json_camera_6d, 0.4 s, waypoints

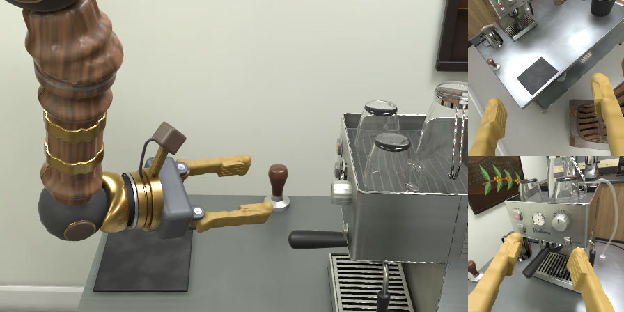R 16 39 787, 90 -7 44, 33 76 -56, 56. L -419 -277 955, 61 79 -2, -53 39 -75, 100. Camera 706, 0 -86 -50
{"right": {"position": [0.016, 0.039, 0.787], "rotation": [0.295, -0.650, -0.700, 0.335, 0.757, -0.562], "gripper": 0.056}, "left": {"position": [-0.419, -0.277, 0.955], "rotation": [0.589, -0.469, -0.658, -0.530, 0.391, -0.753], "gripper": 0.100}}

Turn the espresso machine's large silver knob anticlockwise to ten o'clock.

{"right": {"position": [0.040, 0.044, 0.818], "rotation": [0.131, -0.555, -0.822, 0.125, 0.831, -0.542], "gripper": 0.056}, "left": {"position": [-0.419, -0.278, 0.955], "rotation": [0.588, -0.469, -0.659, -0.530, 0.391, -0.752], "gripper": 0.100}}
